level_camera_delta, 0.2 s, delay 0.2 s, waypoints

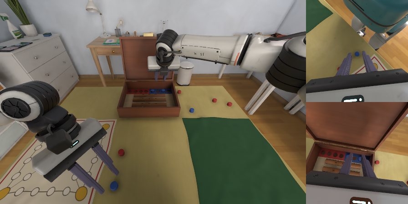R 39 317 544, -3 82 58, 100 0 5, 32. L -127 371 95, 35 91 -24, -57 0 -83, 40. Base. Head 0 42. Camera 432, 0 67 74, 100 0 0

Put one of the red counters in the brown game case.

R562497506499493500500 L500500501500500500500 B500500500 E500498
